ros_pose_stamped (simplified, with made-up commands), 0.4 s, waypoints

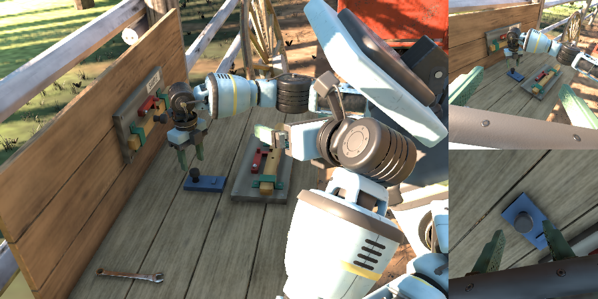R 680 -222 87, -1 1 -100, -49 -87 0, 55. L 346 144 438, 57 -77 -29, -82 -56 -12, 110. Base. Camera 281 779 812, 24 -80 -54, -97 -23 -9
right_pose: {position: {x: 0.6801, y: -0.2223, z: 0.0874}, orientation: {x: -0.967, y: 0.253, z: 0.007, w: 0.002}}
right_gripper: {position: 0.0549}
left_pose: {position: {x: 0.3464, y: 0.1437, z: 0.4377}, orientation: {x: 0.694, y: -0.406, z: 0.546, w: 0.235}}
left_gripper: {position: 0.1100}
base: {forward: 0.0000, left: 0.0000, turn_left: 0.000}

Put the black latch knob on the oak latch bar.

right_pose: {position: {x: 0.6780, y: -0.2226, z: 0.0503}, orientation: {x: -0.968, y: 0.253, z: 0.005, w: 0.000}}
left_pose: {position: {x: 0.3463, y: 0.1436, z: 0.4378}, orientation: {x: 0.694, y: -0.406, z: 0.547, w: 0.235}}
base: {forward: 0.0000, left: -0.0001, turn_left: 0.000}
